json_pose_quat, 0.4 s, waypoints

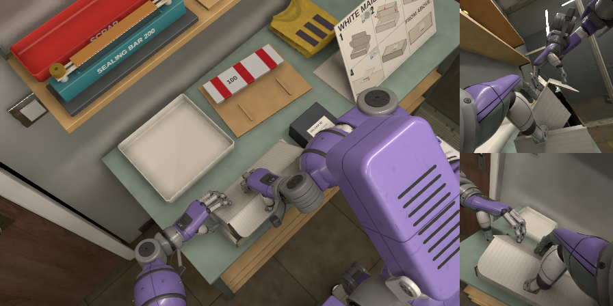R 424 45 147, 1 14 -99, 100 0 1, 63, tips 15 6 124, 21 82 126, 4 85 126, -12 83 122. L 468 137 111, -19 -68 -71, -23 73 -64, 61, tips 15 -9 121, 21 -84 125, 4 -85 125, -12 -85 122. Base. Camera 184 260 1199, 34 -22 -92, -69 -72 -8
{"right": {"position": [0.424, 0.045, 0.147], "rotation": [0.044, -0.706, -0.705, -0.054], "gripper": 0.063, "thumb": [0.015, 0.006, 0.124], "index": [0.021, 0.082, 0.126], "middle": [0.004, 0.085, 0.126], "ring": [-0.012, 0.083, 0.122]}, "left": {"position": [0.468, 0.137, 0.111], "rotation": [0.133, 0.072, -0.921, 0.359], "gripper": 0.061, "thumb": [0.015, -0.009, 0.121], "index": [0.021, -0.084, 0.125], "middle": [0.004, -0.085, 0.125], "ring": [-0.012, -0.085, 0.122]}, "base": [0.000, 0.000, 0.000]}

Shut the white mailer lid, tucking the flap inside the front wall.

{"right": {"position": [0.431, 0.044, 0.138], "rotation": [-0.018, -0.697, -0.707, -0.117], "gripper": 0.043, "thumb": [0.015, 0.016, 0.124], "index": [0.021, 0.080, 0.126], "middle": [0.004, 0.082, 0.125], "ring": [-0.012, 0.080, 0.121]}, "left": {"position": [0.467, 0.138, 0.106], "rotation": [0.134, 0.074, -0.921, 0.357], "gripper": 0.072, "thumb": [0.014, 0.003, 0.121], "index": [0.021, -0.083, 0.125], "ring": [-0.012, -0.086, 0.122]}}
